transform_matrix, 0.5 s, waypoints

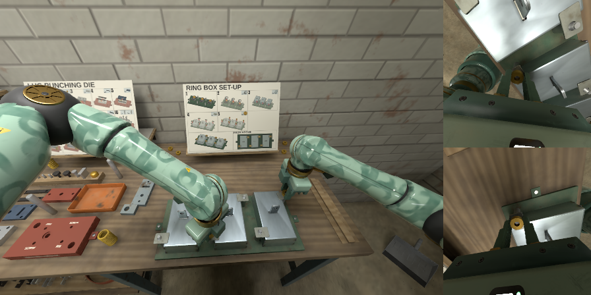R 434 -253 88, 0 1 -100, -100 4 0, 26. L 313 21 84, 1 0 -100, 72 -69 1, 24. Base. Camera 138 -4 570, 76 -4 -65, -5 -100 0
right matrix: -0.039 -0.999 0.004 0.434 -0.999 0.039 0.009 -0.253 -0.009 -0.004 -1.000 0.088; gripper: 0.026
left matrix: 0.694 0.720 0.012 0.313 0.720 -0.694 0.005 0.021 0.012 0.005 -1.000 0.084; gripper: 0.024
base: 0.000 0.000 0.000

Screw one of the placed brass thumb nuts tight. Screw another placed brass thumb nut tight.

right matrix: -0.915 -0.402 0.003 0.434 -0.402 0.915 0.007 -0.255 -0.005 0.005 -1.000 0.087; gripper: 0.000
left matrix: 0.952 -0.305 0.011 0.312 -0.305 -0.952 0.018 0.023 0.005 -0.021 -1.000 0.082; gripper: 0.000
